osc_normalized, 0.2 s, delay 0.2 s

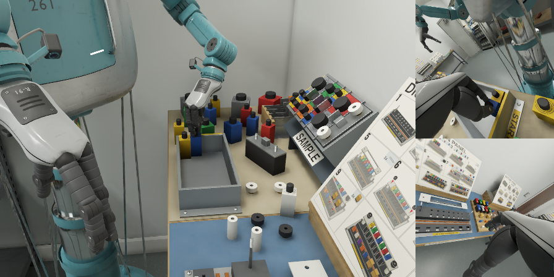R 508 -253 272, 0 0 -100, 100 0 0, 96, tips 15 -12 123, 21 106 124, 4 106 125. L 226 256 86, -4 -3 -100, -24 97 -2, 1, tips 15 -36 124, 16 -60 125, 7 -45 62. Base. Camera 814 -390 512, -57 68 -46, 77 64 -1

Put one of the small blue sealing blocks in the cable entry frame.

[0.000, 0.000, 0.000, 0.000, 0.000, 0.000, -1.00, 0.000, 0.000, 0.000, 0.000, 0.000, 0.000, 0.000, 0.000, 0.000, -0.002, -0.003, -0.007, 0.000, 0.000, 0.000, 1.00, 0.000, 0.000, 0.000, 0.000, 0.000, 0.000, 0.000, 0.000, 0.000, 0.000, 0.000, 0.000]
